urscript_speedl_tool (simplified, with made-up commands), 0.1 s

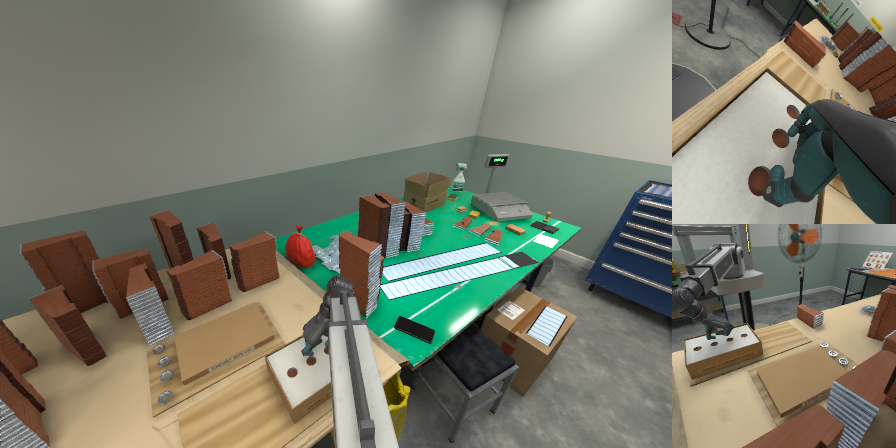R -56 800 584, 7 100 1, -81 6 -58, 24, tips 16 18 107, 16 78 105, 6 36 86, -9 31 76, -18 32 66. Base. Camera 904, 0 48 88, 100 0 0

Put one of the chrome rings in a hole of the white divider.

speedl(in_tool([0.000, 0.000, 0.000, 0.00, 0.00, 0.00]), a=5)
rq_move(167)
set_thumb([0.005, -0.046, 0.045])
set_index([0.010, 0.060, 0.060])
set_middle([-0.004, 0.063, 0.099])
set_ring([0.000, 0.000, 0.000])
set_little([0.000, 0.001, 0.012])
set_base([0.000, 0.000, 0.00])
